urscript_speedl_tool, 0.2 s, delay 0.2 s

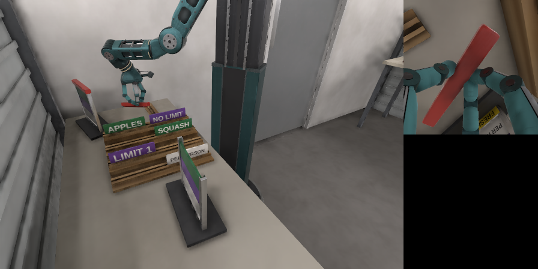R -311 415 894, 9 96 -25, -49 -17 -85, 11, tips 0 -29 153, 5 3 151, -6 3 146. Base. Camera 519, -1 56 83, 100 1 0

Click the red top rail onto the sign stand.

speedl(in_tool([0.073, 0.270, -0.009, -0.26, 0.30, -1.21]), a=5)
rq_move(204)
set_thumb([0.000, 0.000, 0.000])
set_index([0.000, -0.005, 0.000])
set_middle([-0.005, 0.000, 0.005])
set_base([0.000, 0.000, 0.00])
